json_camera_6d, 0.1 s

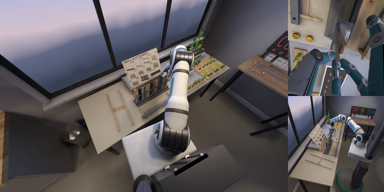R 258 -223 1106, -1 54 84, 10 -84 54, 13, tips 0 -14 147, 89 -29 145, 8 12 146, -9 12 146, -89 -29 146. Base. Camera 1015, 0 -55 -83
{"arm": {"position": [0.258, -0.223, 1.106], "rotation": [-0.995, -0.092, 0.047, 0.103, -0.837, 0.537], "gripper": 0.013, "thumb": [0.000, -0.014, 0.147], "index": [0.089, -0.029, 0.145], "middle": [0.008, 0.012, 0.146], "ring": [-0.009, 0.012, 0.146], "little": [-0.089, -0.029, 0.146]}, "base": [0.000, 0.000, 0.000]}

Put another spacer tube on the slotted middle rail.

{"arm": {"position": [0.258, -0.221, 1.107], "rotation": [-0.995, -0.092, 0.046, 0.103, -0.836, 0.539], "gripper": 0.013, "thumb": [0.000, -0.015, 0.147], "index": [0.089, -0.029, 0.145], "middle": [0.008, 0.013, 0.146], "ring": [-0.009, 0.013, 0.146], "little": [-0.089, -0.029, 0.146]}, "base": [0.000, 0.000, 0.000]}
